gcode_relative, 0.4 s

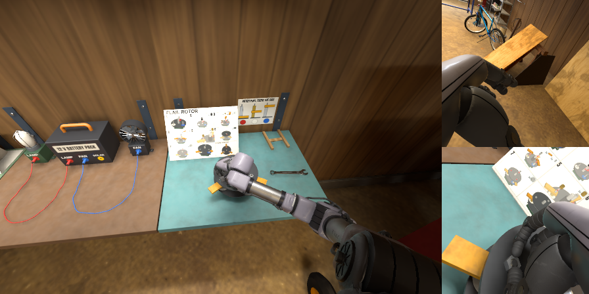R 468 -517 126, -1 1 -100, 90 -43 -1, 4, tips 15 32 107, 22 59 109, 5 44 70, -11 40 62, -27 38 56. L 538 459 522, 71 41 -57, 50 -87 0, 96, tips 15 12 123, 26 -105 124, 5 -106 125, -16 -106 122, -40 -102 103. Base. Head -58 45. Camera 203 -69 853, 37 -60 -71, -85 -53 0

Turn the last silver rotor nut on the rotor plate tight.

T1 G91 G1 X-2.5 Y-0.1 Z-0.3 A0.0 B0.0 C-51.1 S0.0
T1 M100 (thumb) 0.2 1.0 -0.2
T1 M100 (index) -0.1 -1.5 0.1
T1 M100 (middle) 0.0 0.1 -2.9
T1 M100 (ring) -0.1 0.5 -2.9
T1 M100 (little) -0.1 0.5 -2.9
